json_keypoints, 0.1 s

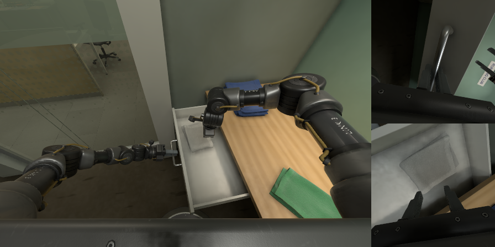R 554 -112 892, 34 -1 -94, 94 -2 34, 49. L 487 63 759, 17 -91 -37, 7 -36 93, 12. Base. Head 0 52. Camera 125 0 1496, 62 0 -78, 0 -100 0
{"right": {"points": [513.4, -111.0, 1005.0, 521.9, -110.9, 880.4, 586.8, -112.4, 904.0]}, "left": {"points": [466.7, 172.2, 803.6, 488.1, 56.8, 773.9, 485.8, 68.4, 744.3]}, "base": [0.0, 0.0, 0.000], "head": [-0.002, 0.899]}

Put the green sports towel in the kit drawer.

{"right": {"points": [513.7, -112.8, 1010.2, 521.1, -111.9, 885.6, 586.1, -115.3, 908.5]}, "left": {"points": [467.5, 171.9, 803.6, 488.6, 58.8, 768.2, 487.3, 66.1, 749.7]}}
